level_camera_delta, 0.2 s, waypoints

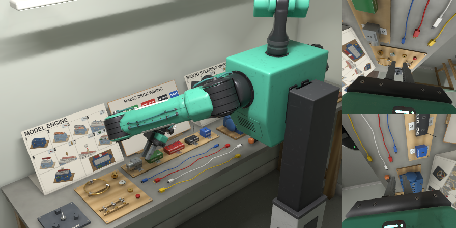R 219 1026 1867, 27 94 21, -60 -1 80, 20. L -140 1073 1593, -47 80 -36, 62 1 -79, 20. Base. Camera 1202, -1 48 88, 100 3 0

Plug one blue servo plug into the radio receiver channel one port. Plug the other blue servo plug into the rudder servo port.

R493519494512500484500 L500514499496500506500 B500500500
